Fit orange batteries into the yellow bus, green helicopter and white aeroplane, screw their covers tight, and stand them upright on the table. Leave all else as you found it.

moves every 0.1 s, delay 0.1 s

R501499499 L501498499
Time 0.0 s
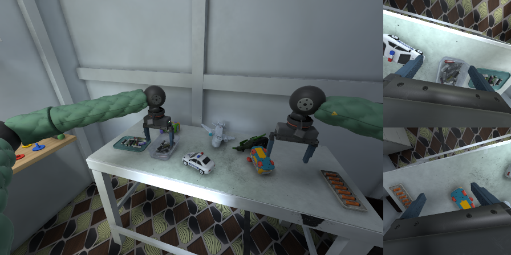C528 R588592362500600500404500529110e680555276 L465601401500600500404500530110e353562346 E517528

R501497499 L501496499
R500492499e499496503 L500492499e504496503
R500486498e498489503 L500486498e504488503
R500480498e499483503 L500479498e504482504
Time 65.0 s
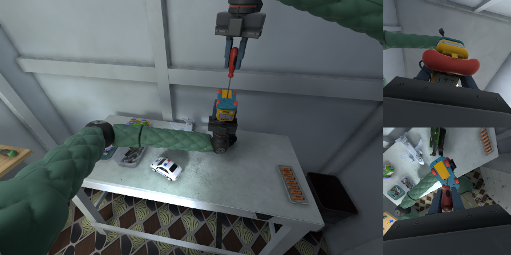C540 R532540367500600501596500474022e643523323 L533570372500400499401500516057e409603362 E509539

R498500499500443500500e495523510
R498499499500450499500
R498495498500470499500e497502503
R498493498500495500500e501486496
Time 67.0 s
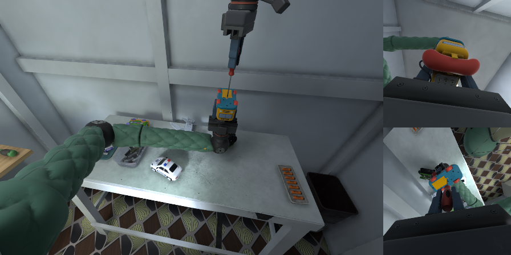C540 R533538366500600501433500426022e644494308 L533570372500400500401500516057e409603362 E509539

R498498498500558501500
R498498499500558501500e492480492
R498498499500558501500
R498498499500558500500e489478492
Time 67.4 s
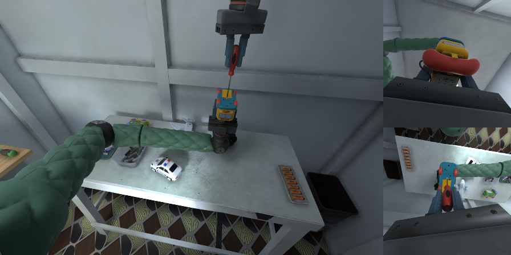C540 R532538366500600501400500504022e642483303 L533570372500400500401500516057e409603362 E509539

R498498499500559500500
R497498499500559500500e487477491
R498498499500557501500
R499498500501542501500
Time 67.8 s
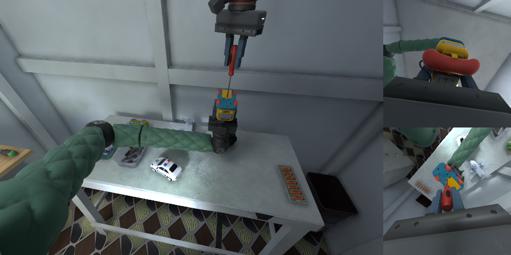C540 R532538366500600501439500579022e637472297 L533570372500400500401500516057e409603362 E509539

R499499499501522500500e496500504
R500499499500509500500
hold
hold
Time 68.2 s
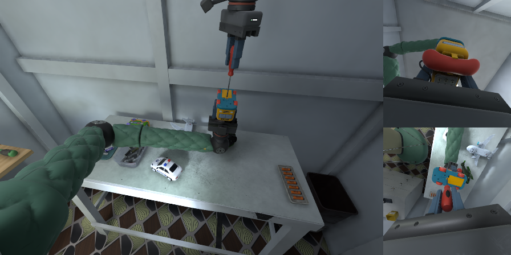C540 R532538367499600501466499594022e637471296 L533570372500400500401500516057e409603362 E509539

hold
R499499498500497499500
R499501498500494499500
R499504499500493499500
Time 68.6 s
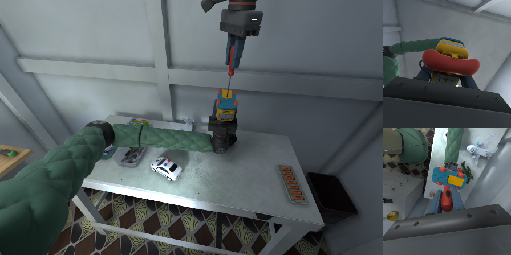C540 R532538366500600501463499593022e637472297 L533570372500400500401500516057e409603362 E509539

R499505499500489500500
R499503498500472500500
R500501498500453500500e508527518
R501501498500443500500
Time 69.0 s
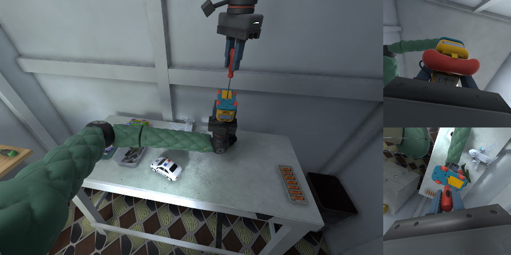C540 R532540366501600501436500577022e639478300 L533571372500400499401500516057e410603362 E509539

R501501498500442500500e509531519
R500501498499442500500
R500501498499441499500e505530519
R500501499500441499500
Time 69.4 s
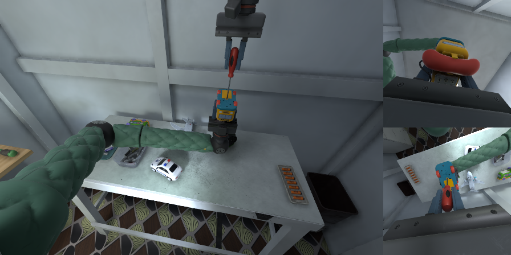C540 R532540366500600501400500502022e643489306 L533571372500400499401500516057e409603362 E509539

R500501499500441499500e504529517
R500501499499441499500
R500501499499441499500e503528516
R500501500499441500500
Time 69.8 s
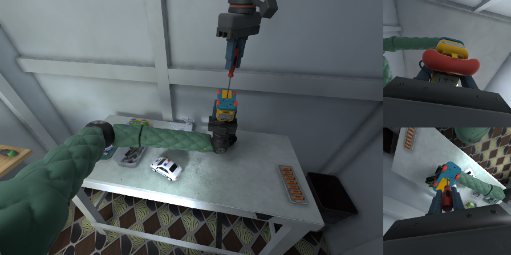C540 R533539366501600501434501425022e645499311 L533571372500400499401500516057e409603362 E509539

R500501499499442499500e500526515
R500501499500443499500
R499501499500442499500e499525514
R499501500499445499500
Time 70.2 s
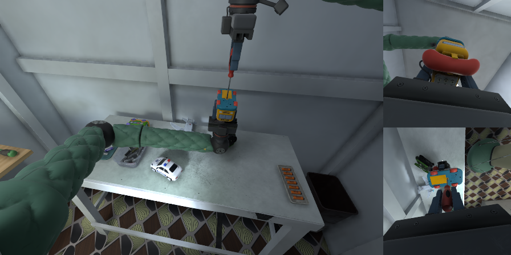C540 R533539367500600502515502401022e645508316 L533571372500400499401500516057e409603362 E509539

R499501500499445499500e497523513
R499501500500443499500
R498501499500444499500e496522512
R498501499500445499500
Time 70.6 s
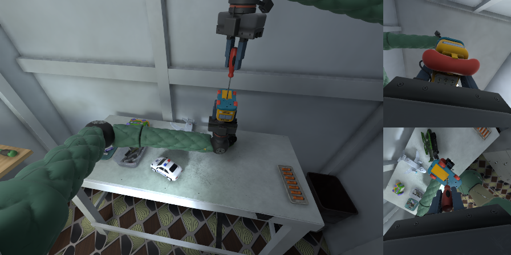C540 R533539367500600501582501443022e644515320 L533571372500400499401500516057e409603362 E509539

R498501499500443499500e495523512
R498501499500443499500
R498501498500444499500e494523512
R499499498500457499500e497514507
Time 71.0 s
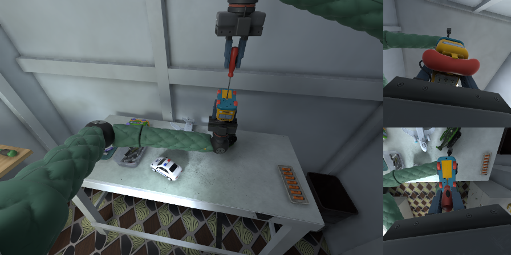C540 R532539367500600501597499523022e643523324 L533570372500400499401500516057e409603362 E509539

R499495498500479500500e499500501
R499493498500503500500e502485494
R500495498500523500500e502481492
R500497499500535500500e502487494
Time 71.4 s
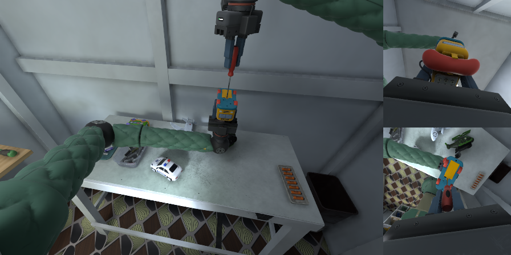C540 R532538367500600501591499541022e643517321 L533570372500400500401500516057e409603362 E509539

R500498500500542501500
R500498499500550501500e501488494
R501499498500554501500
R500498498501554500500e500484493
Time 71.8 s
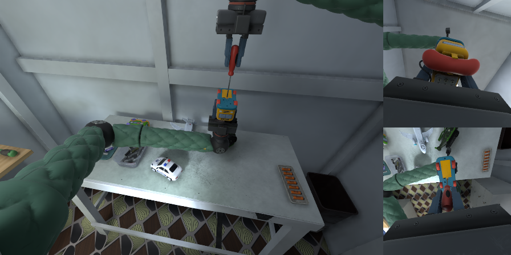C540 R532538367500600501597500474022e645510317 L533570372500400500401500516057e409603362 E509539

R500498498500555500500
R500497498500556501500e498483493
R500499498500555501500
R500498497500556500500e498483492
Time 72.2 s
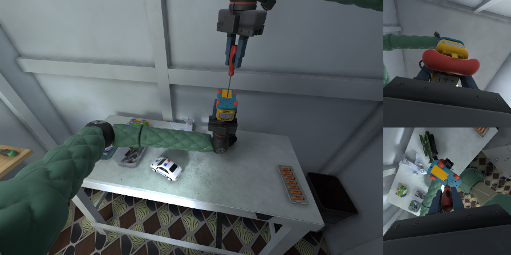C540 R533538367500600501547501412022e645502313 L533570372500400500401500516057e409603362 E509539

R499499498500556500500
R499498498501556501500e496482492
R498498498501557501500
R499497497500553501500e494483493
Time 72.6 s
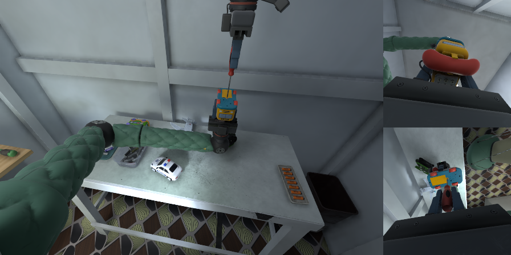C540 R533538366500600501465501406022e644492308 L533570372500400500401500516057e409603362 E509539

R499498498500551501500
R498498498500553500500e495491498
R498499498500556500500
R498499499500557501500e492483494
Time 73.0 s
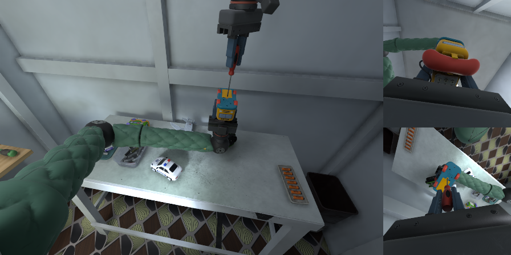C540 R532538366501600501408501460022e642485304 L533570372500400500401500516057e409603362 E509539

R498498499500558501500
R497497498501559501500e488478491
R497498499501558500500
R498498499500558500500e485477491
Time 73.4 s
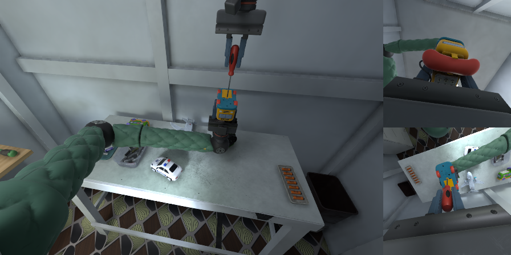C540 R532538366500600501410500543022e638475298 L533570372500400500401500516057e409603362 E509539

R499499500500559501500
R499498500501543501500e487483494
R499498499501523500500
R500498499500510500500
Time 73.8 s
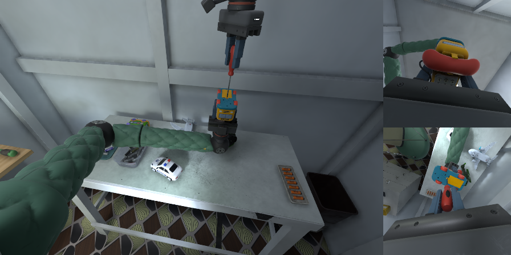C540 R532538367500600501461499592022e634466293 L533570372500400500401500516057e409603362 E509539

R500499499
hold
hold
hold
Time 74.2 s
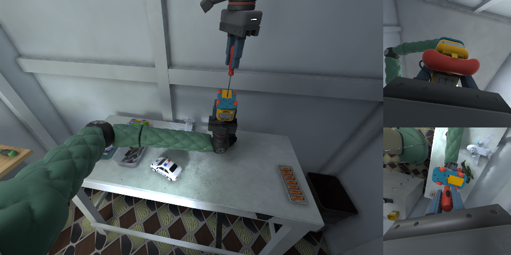C540 R532538367500600501466499594022e633466293 L533570372500400500401500516057e409603362 E509539

R499503498500497500500
R499506498500491500500
R500504498500472500500e507520515
R501502498500452500500e511528519
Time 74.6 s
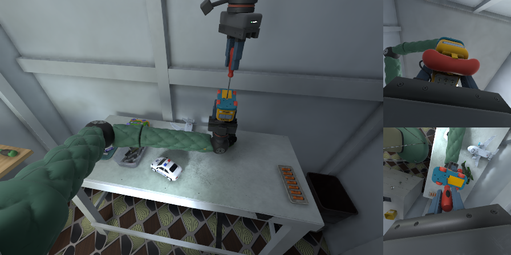C540 R532540366500600501456499590022e635469295 L533571372500400499401500516057e410603362 E509539

R501501498500442500500
R501501498500441499500e512532522
R501501498500441499500
R500500498500441499500e508531520
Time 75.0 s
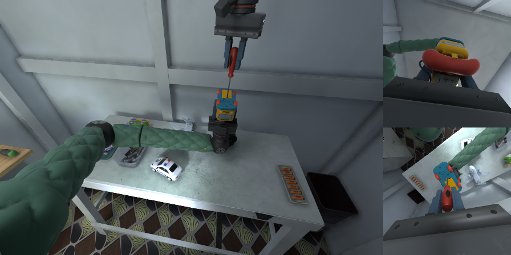C540 R532540366500600502404500528022e641480301 L533571372500400499401500516057e409603362 E509539

R500500499500440499500e507530519
R500500499500441499500
R500500499500441499500e505530518
R500501500500441499500e503528517
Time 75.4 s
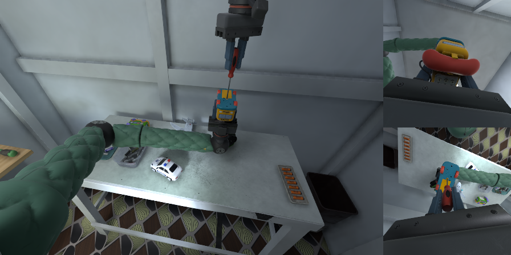C540 R533540366500600502418501443022e644491307 L533571372500400499401500516057e409603362 E509539

R500500500500442499500
R500500500500442499500e502527516
R500501500500445499500
R499500500500444499500e500526515
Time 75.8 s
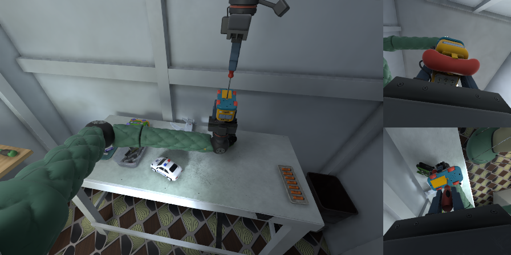C540 R533540366500600501489501401022e645501312 L533571372500400500401500516057e409603362 E509539

R499500500500443499500e499525514
R499500500500444499500
R498500500500443499500e498524514
R498500500500443499500
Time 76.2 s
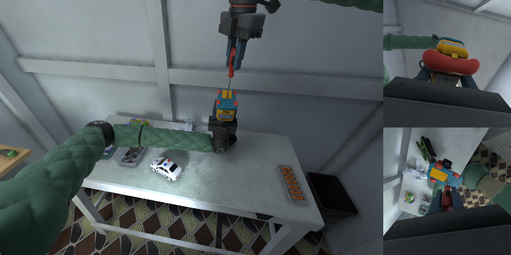C540 R533539367500600501567501425022e645509316 L533570372500400499401500516057e409603362 E509539

R498500499500444499500e497523513
R498501499500443500500
R498500499500443500500e496523512
R498500498500443499500
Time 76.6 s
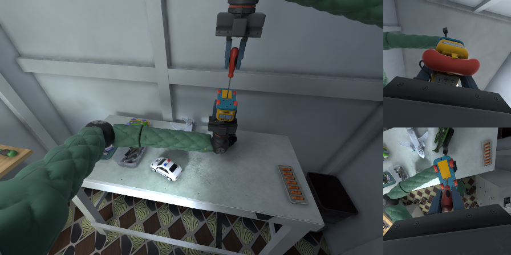C540 R532540367500600501600500499022e644517320 L533571372500400499401500516057e409603362 E509539

R498498498501454499500e496516509
R499495498500476500500e498502502
R499493498500500500500e501485494
R500494498500522500500e501481492
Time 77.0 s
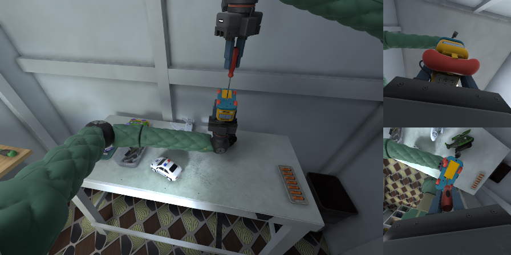C540 R532539367500600501587500548022e644516320 L533570372500400500401500516057e409603362 E509539

R500496499500534500500e501486494
R500498500500541501500e500491496
R500499500500549501500e500489495
R500499499500554501500
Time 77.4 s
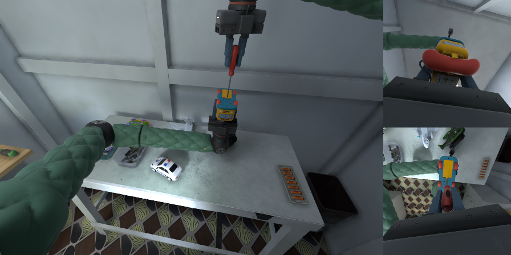C540 R532538367500600501600500496022e645509317 L533570372500400500401500516057e409603362 E509539

R500498498500554500500e499484493
R500497497500556500500
R500497497500557500500e498483492
R500499498500558501500e498482491
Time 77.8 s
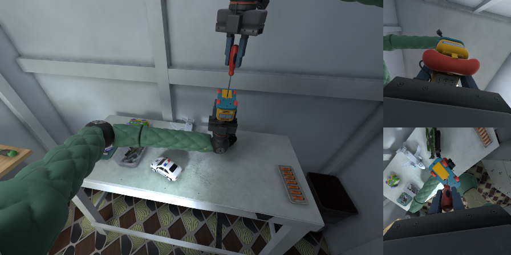C540 R533538367500600501565501424022e645500312 L533570372500400500401500516057e409603362 E509539

R500499498500558501500
R499498497500557501500e496483493
R499498498500553500500
R499498498500550500500
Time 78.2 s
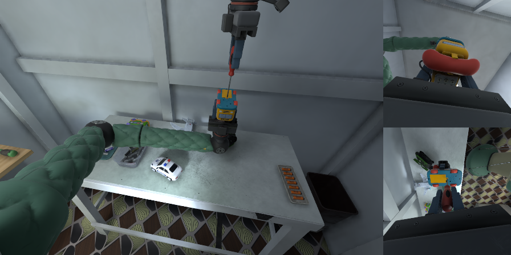C540 R533538366500600501486501401022e644491307 L533570372500400500401500516057e409603362 E509539

R498499498500553501500
R498498498500556501500
R498498498500558501500e492482493
R498498498500558500500
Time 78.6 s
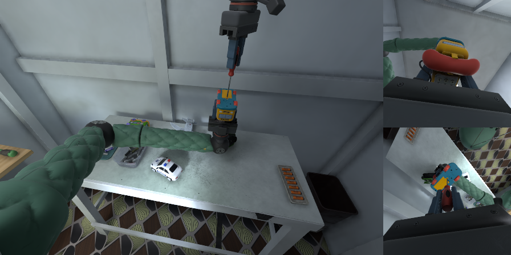C540 R533538366500600501419500442022e642483302 L533570372500400500401500516057e409603362 E509539

R498498498500559500500e488478491
R498498499500558501500
R498498499501558501500e486477490
R498498499500558501500
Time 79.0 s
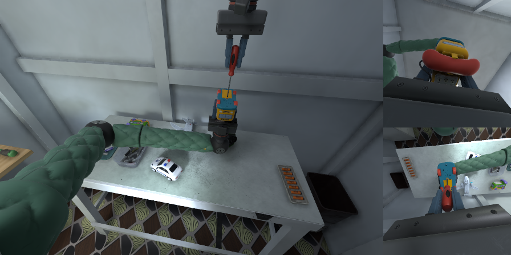C540 R532538366500600501403499525022e638472296 L533570372500400500401500516057e409603362 E509539

R498498499500559501500e481475489
R499499500500558501500
R499498500501542500500
R499498499500523500500e489491500
